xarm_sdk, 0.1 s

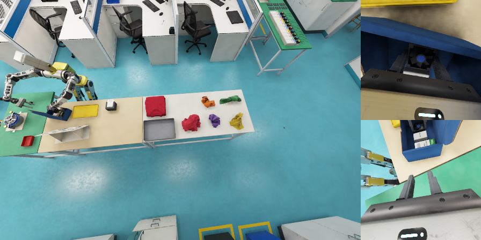R 475 -258 151, 0 71 -71, 100 0 1, 32. L 496 67 19, 0 0 -100, 100 -2 0, 59. Base. Camera 942 1683 1682, -34 -1 -94, -13 99 4
right.set_servo_cartesian([475.3, -257.6, 150.5, 179.5, -45.1, 90.3])
right.set_gripper_position(249)
left.set_servo_cartesian([495.8, 67.2, 19.1, 179.9, 0.1, 88.9])
left.set_gripper_position(458)
base.move(0.0, 0.0, 0.0)

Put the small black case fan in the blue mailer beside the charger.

right.set_servo_cartesian([475.0, -257.5, 150.8, 179.5, -45.1, 90.3])
left.set_servo_cartesian([495.0, 67.8, 19.0, 179.9, 0.1, 88.9])
left.set_gripper_position(543)
